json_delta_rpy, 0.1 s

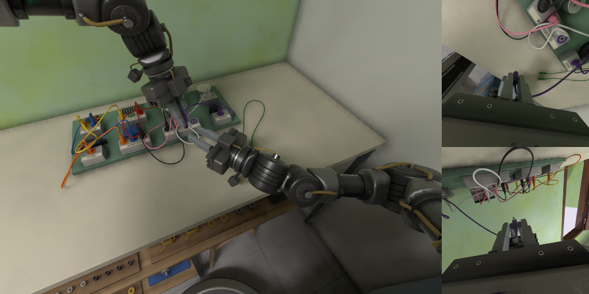R 502 65 136, 58 82 -1, -82 58 -1, 25. L 531 99 163, -19 -28 -94, 83 -55 0, 11. Base. Camera 128 1 534, 64 0 -77, 0 -100 0

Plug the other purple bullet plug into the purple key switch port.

{"right": {"position": {"x": -1.4, "y": -10.7, "z": -0.6}, "rotation": {"roll": -6.6, "pitch": -2.0, "yaw": 0.7}}, "left": {"position": {"x": 8.4, "y": 1.6, "z": -0.6}, "rotation": {"roll": 0.6, "pitch": -0.2, "yaw": 3.9}, "grip": 0.00}}
